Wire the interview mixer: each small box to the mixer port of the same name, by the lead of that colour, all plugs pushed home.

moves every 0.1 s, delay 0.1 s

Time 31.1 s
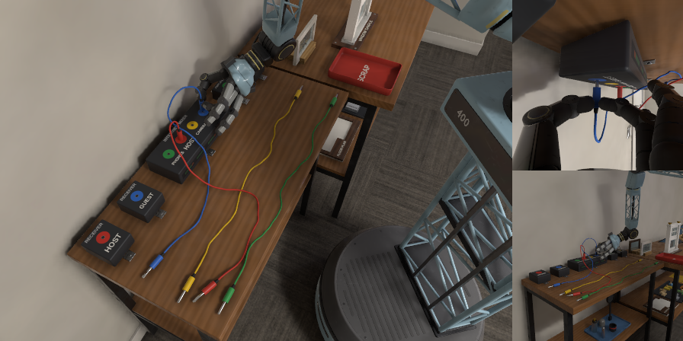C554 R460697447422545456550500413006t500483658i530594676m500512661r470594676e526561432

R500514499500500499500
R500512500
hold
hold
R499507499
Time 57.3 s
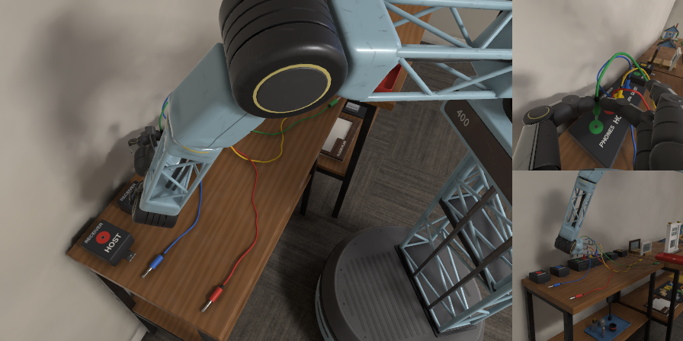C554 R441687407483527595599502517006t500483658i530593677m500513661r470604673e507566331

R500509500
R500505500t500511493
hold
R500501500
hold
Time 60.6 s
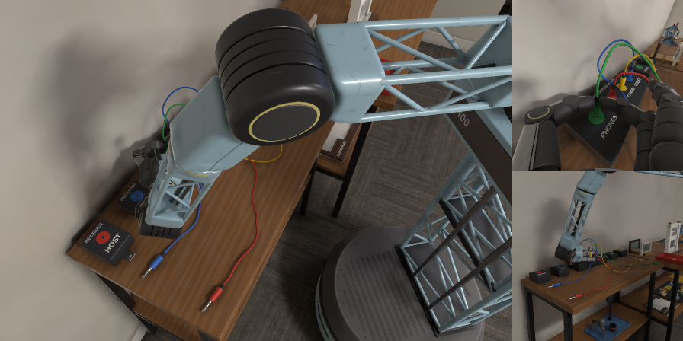C554 R441695407483527595598502517006t500484658i530595676m500513661r470605672e506575330

R500514499
R500515499
R500512499
hold
R500508499499500500500
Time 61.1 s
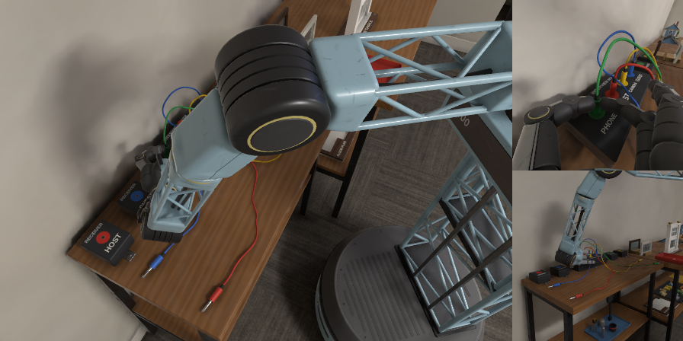C554 R441699408483526595599502517005t500484658i530595676m500513661r470605672e505579330

hold
hold
R501504499t500512493m500479487r500501499
R501501499t500501500m500499500r500501500
R501500499t500499500m500501500r500501500
R501498499
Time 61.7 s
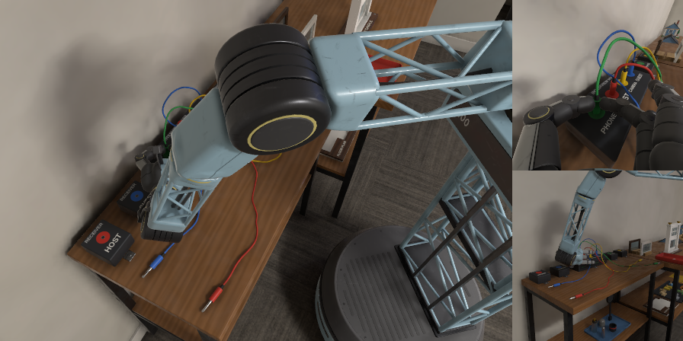C554 R441699407483527595599502517006t500483658i530595676m500513661r470604673e506578330

R502490495t500499500m500501500
R503479488499500500500t500499500i500502499m500502500r500501499e503479497
R504468474495501502500t500495500i500504498m500505500r500503498e508459496
R506461465490503504500t500492499i500515492m500508499r500508495
R506463460483505506500t500492500i500520488m500508499r500515489
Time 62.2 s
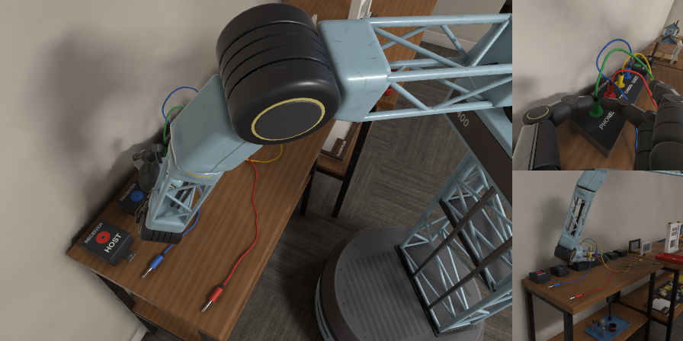C554 R442690400483531594599505517013t500480658i530598675m500517661r470604673e509563328

R505472461478507507500t500496500i500519488r500512491
R503483463475507508500i500515490r500508494
R502492464474507509500i500509493r500513489
R501498464473507509500i500505496
R500502466473507508500i500503497
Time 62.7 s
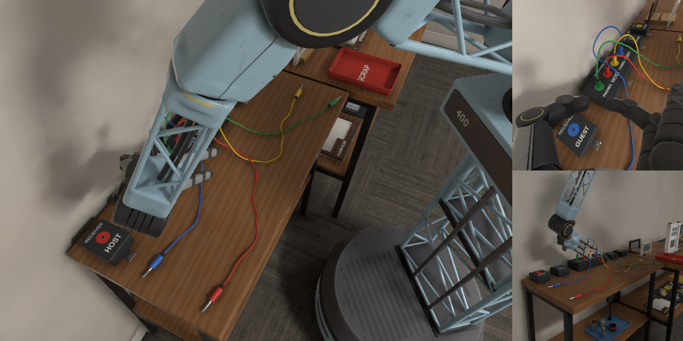C554 R445680380485563576598522501025t500475658i530622660m500523660r470617664e516536337

R500505469473507508500
R499507469473507509500r500503497
R500508470473507509500r500503497
R499509470473507508500r500503497
R499511471473507507500r500507494
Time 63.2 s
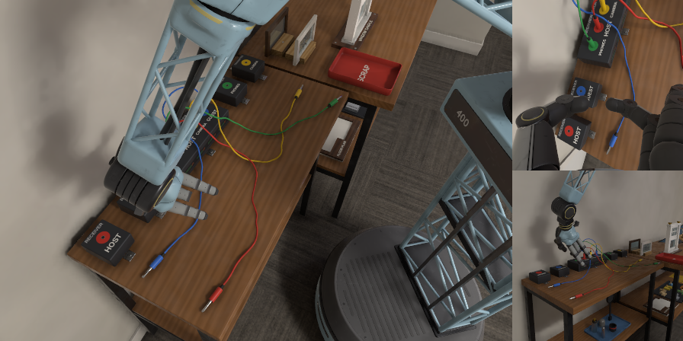C554 R445684361481590540591531474026t500474658i530622659m500523660r470618663e520525350

R499512470472506506500r500507494
R500514470472506502500r500505496e497503552
R499516470471506499500r500503497e494513561
R497522470471506498500e491525567
R497527471471505498500r500501499e490538572
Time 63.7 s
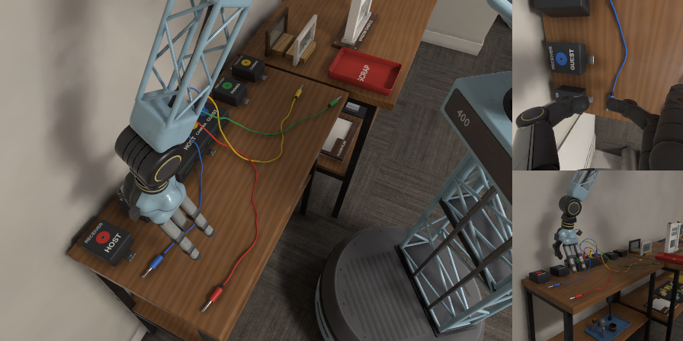C554 R445691346481598502587518453026t500475658i530622659m500523660r470624658e518529374

R498531476473505498500e490549576
R499534484477504498500e492556572
R499531492484503499500e494549552
R499527497491501500500
R499516498
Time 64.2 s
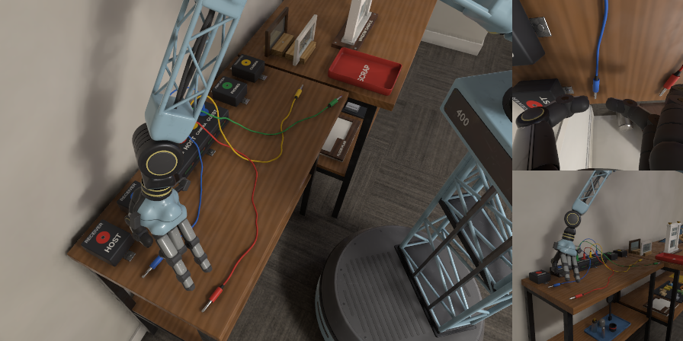C554 R444705336483593468583496444026t500475658i530622659m500523660r470625657e513550400

hold
hold
hold
hold
R500506501t500501500i500503498m500498500
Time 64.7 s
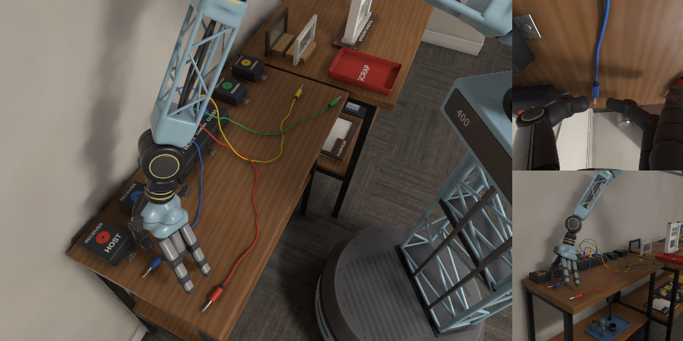C554 R444708336483593467583495445026t500475658i530622659m500523660r470625657e513552401

R499512502500501500500t500505500m500495500
R499516501m500495500
R499516500t500504500m500495500
R501515500t500503500m500495500
R501513501t500503500m500495500
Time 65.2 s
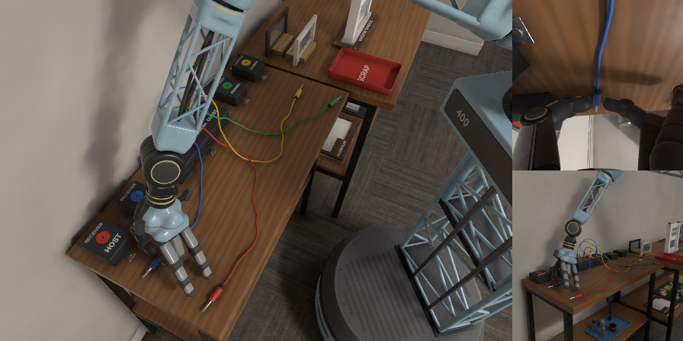C554 R444716336483593467583495444014t500479658i530624657m500517660r470625657e511558400

R500507501t500504500m500495500
Rm500495500
Rt500499500m500499499
Rt500501499i500497503m500495497r500497502
Rt500504497i500493506m500490494r500493506
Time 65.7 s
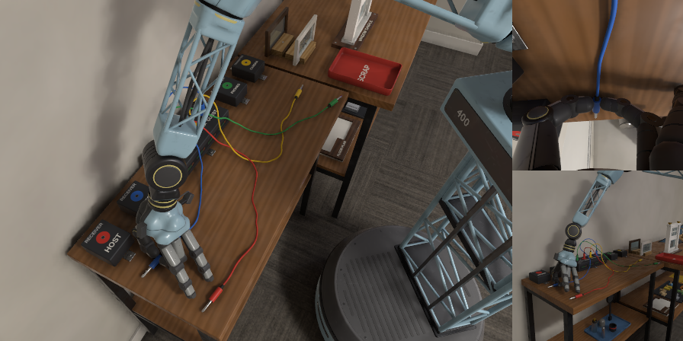C554 R444717336483593467583495444009t500482657i530625656m500514660r470624657e511559400

Rt500506497m500488493r500493506
Ri500493506m500490494r500492506
R500502500t500507497i500493506m500489494r500492506
Ri500492506r500492506
R500502500500500501500m500488494r500492505
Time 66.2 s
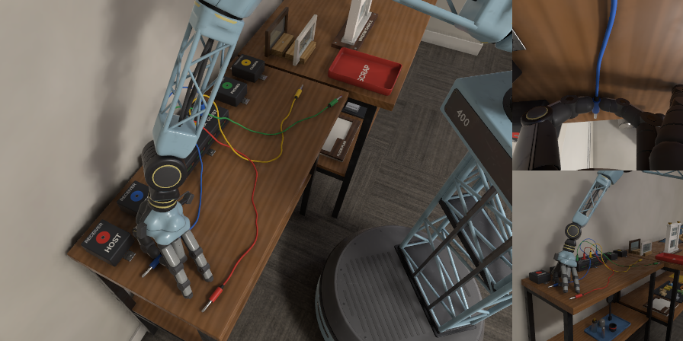C554 R444717336484593467583494444007t500482657i530623658m500512659r470613666e511560401

R500500500t500510496i500492506m500485492r500492505
R499492501t500517491m500474483
R499481502502499501500t500523485i500492506m500466473r500494503
R498467502509496500500i500492506m500465471r500494503
R499458501517493498500t500521486i500492505m500467475r500493503
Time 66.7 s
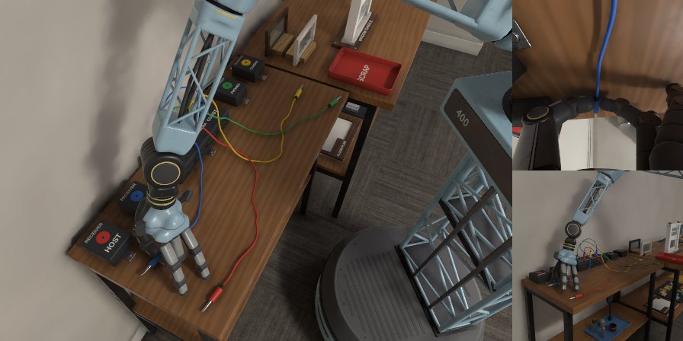C554 R444712337484593468583495445006t500483658i530615665m500512661r470602673e512552398

R498457499522491496500t500518489i500492505m500471480r500491504
R497461501524490496500i500492505m500472480
R496466505525490496500t500520487i500492505m500469476r500496502
R496469507525490496500t500522485i500492505m500466473r500499500
R495472508525490495500t500524483i500491504m500463469r500501500
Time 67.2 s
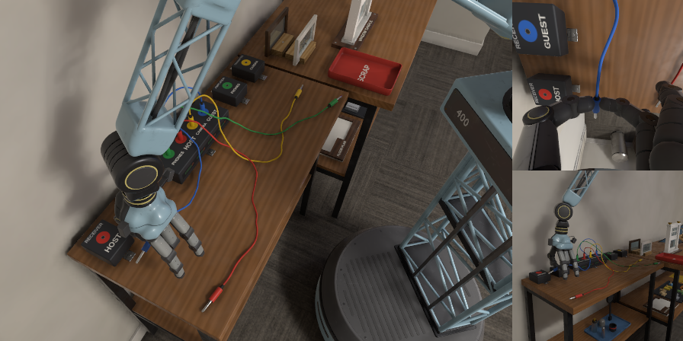C554 R443692339491599506592510463006t500483658i530601673m500512661r470593677e515533366

R495474511526490495500i500493503
R495477513526491496500
R494480514526491496500
R493483517525490496500e500510462
R493486521525490496500
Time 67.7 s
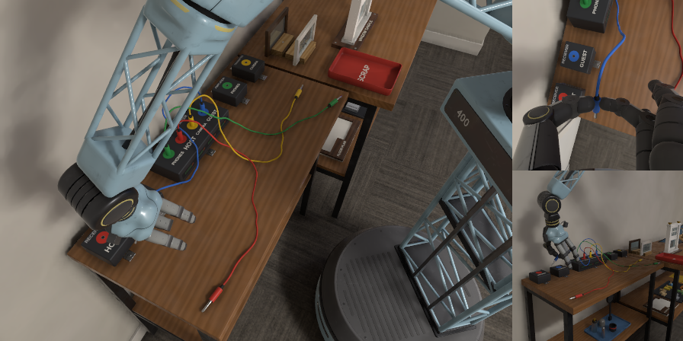C554 R440680347493589546598515485006t500483658i530595676m500512661r470594677e517533343

R492489523525490496500
R492492523526490496500
R490496525526490496500
R489500527525490496500
R487505529525490497500
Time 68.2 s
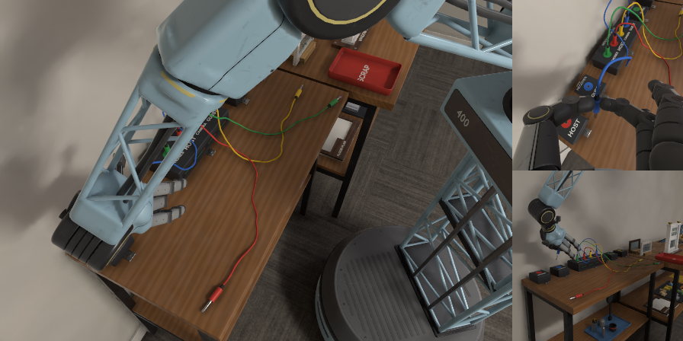C554 R435676359488566574599510507006t500483658i530595676m500512661r470594677e515544328

R486510529525490497500
R484515528522491497500
R484519526517493498500
R487519522510496499500
R490516516
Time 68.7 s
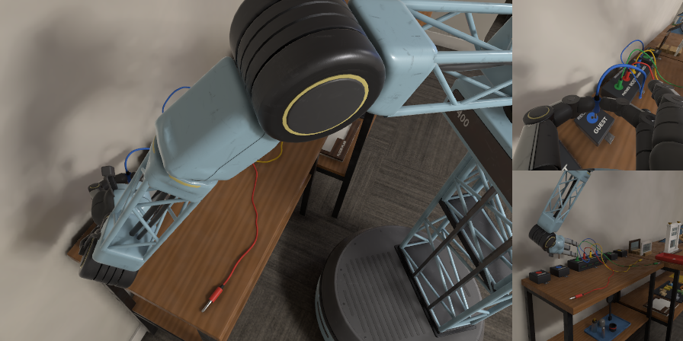C554 R427682373479538590597500523006t500483658i530595676m500512661r470594677e511565320

R494508509
R498503504t500522485i500498501m500465473r500498500
Rt500519488i500493503m500469478r500495502
Rt500516491i500491503m500474483r500493502
Rt500513493i500495502m500479487r500496502
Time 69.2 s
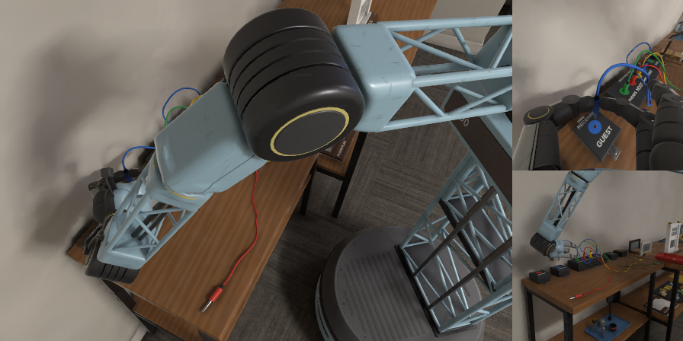C554 R425685376478536591597500524005t500483658i530591678m500512661r470591678e510568320

Ri500501500r500501500
Ri500505499r500504499
hold
Ri500503498r500503498
hold
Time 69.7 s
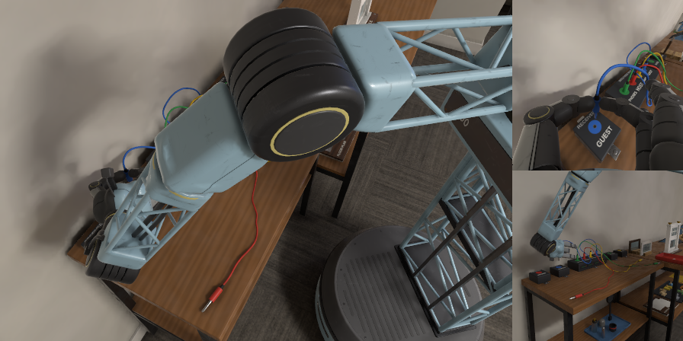C554 R425685376478536591597500524005t500483659i530592678m500512662r470591678e510568320

R500504499
R500513496502500500500
R500519495
R500518496t500514491i500502500m500477485r500502500
R500511499t500513492i500501500m500479486r500501500
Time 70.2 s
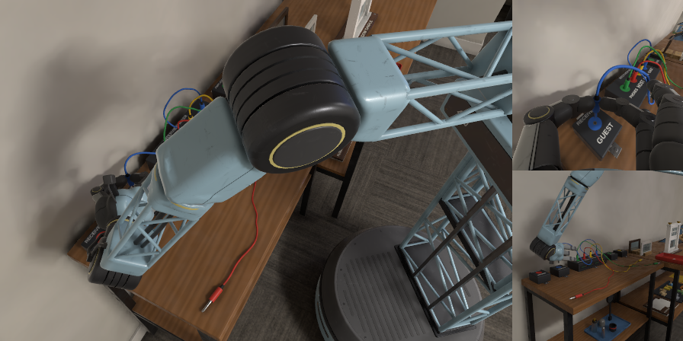C554 R425691375478534591597499524005t500483659i530593676m500512662r470593676e509575319

R501506500
R500503500
hold
hold
hold
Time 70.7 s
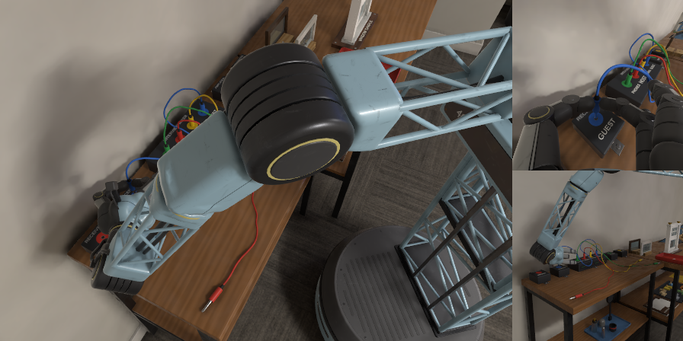C554 R425693375478534591597500524005t500483659i530594676m500512661r470594677e509576319

R501502500
R501503500
R501504500
R500503500
R500504500
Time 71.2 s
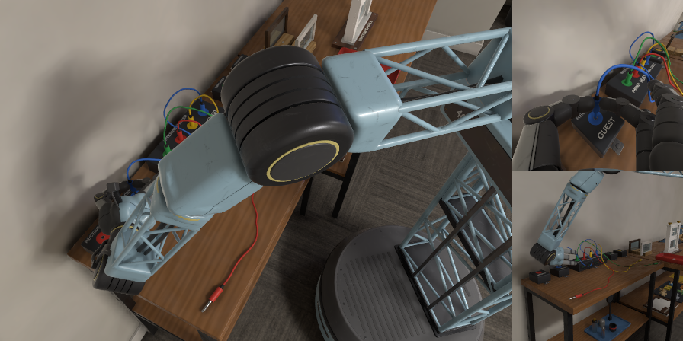C554 R425695375478534591597500524005t500483659i530594676m500512661r470594677e509577319

R500504500
R500504500
R500504500
hold
hold
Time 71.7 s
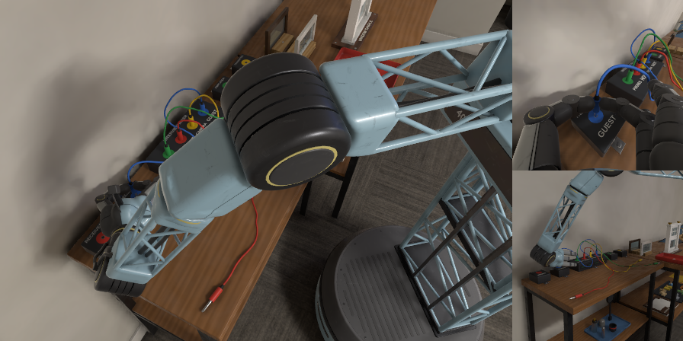C554 R425697375478534591597500524005t500483659i530594676m500512661r470594677e509579319

hold
R500502500
R500505500
R500505500
Rt500514491m500477485
R500502500t500516490m500473482
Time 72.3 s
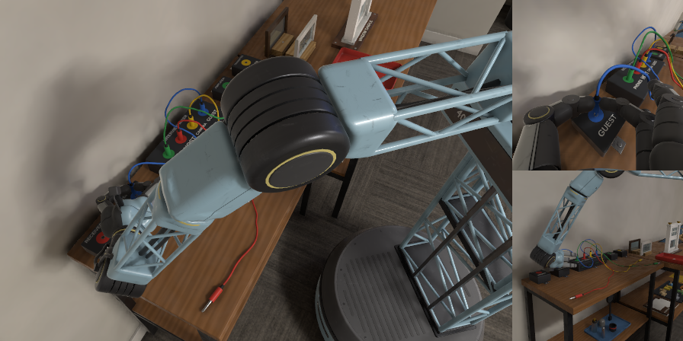C554 R425698375478534591597500524005t500483659i530594676m500512661r470594677e509581319

Rt500519488m500470479
R500502500t500521486m500467475
Rt500523484m500464471
Rt500525482m500462468
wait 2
R500506500
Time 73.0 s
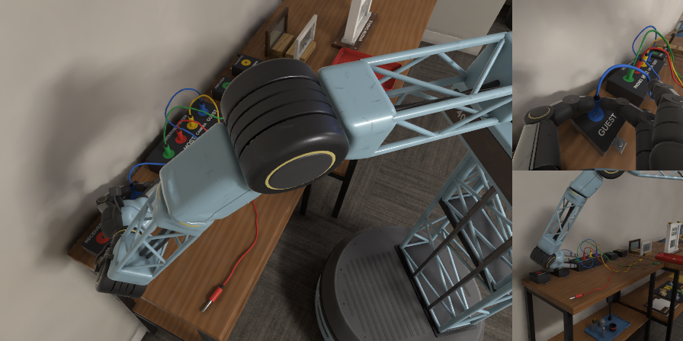C554 R425698375478534591597500524005t500484659i530594676m500512662r470594677e509581319

R500510500
R500513500
R501515500e498513502
R501514500e497512505
R500512500e498510504
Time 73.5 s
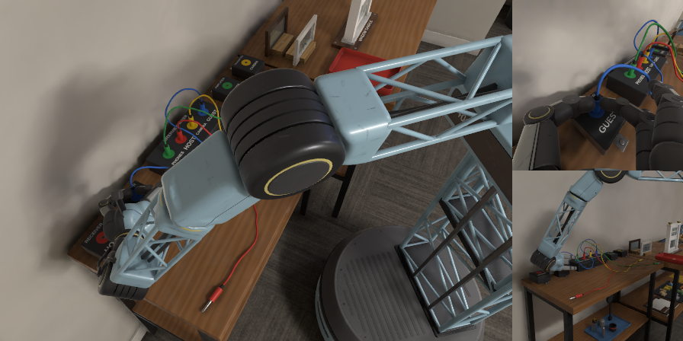C554 R425702375478534592597500524005t500484659i530594676m500512662r470594677e508585320

R500511500500500499500e500509500
Re501507498
hold
hold
R501506500i500501500r500501500
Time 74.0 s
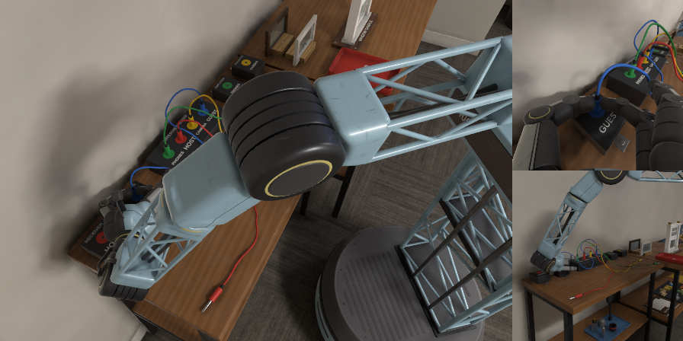C554 R425702375478533592597500524005t500484659i530594676m500513662r470594677e508586319

R502502500t500517488i500508496m500471478r500508496
R502501500t500503496i500517491m500492491r500517491
R502498500t500492501i500522487m500509498r500522486
R502491495t500490501i500521485m500512499r500520486
R503480487499500500500t500490500i500514489m500513501r500515489
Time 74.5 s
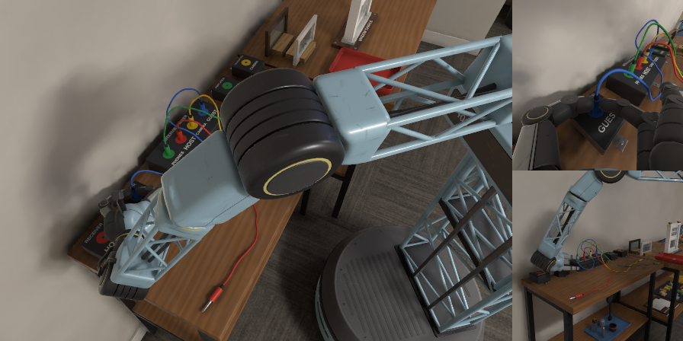C554 R426701374478534591597499524016t500478659i530617664m500518659r470616664e509583319

R506467473495502502500t500495499m500506501
R509458461490504504500t500499499
R515461457483506506500e511437503
R520471460478508507500m500499500
R524482466475509508500
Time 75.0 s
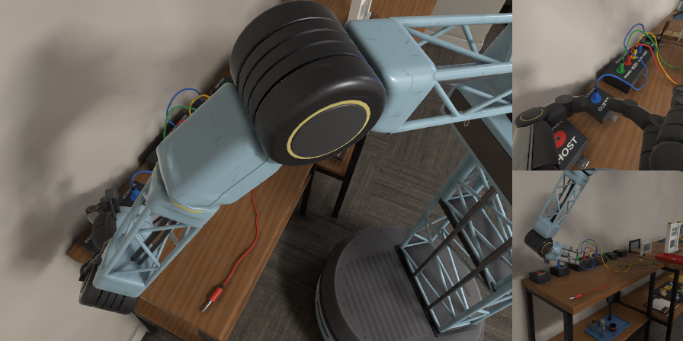C554 R432684356481551584598511516026t500474658i530624657m500524660r470625657e514557318

R527491469474509508500
R529497471474509508500
R530500475474510508500
R531504478474510508500
R531506478474509508500
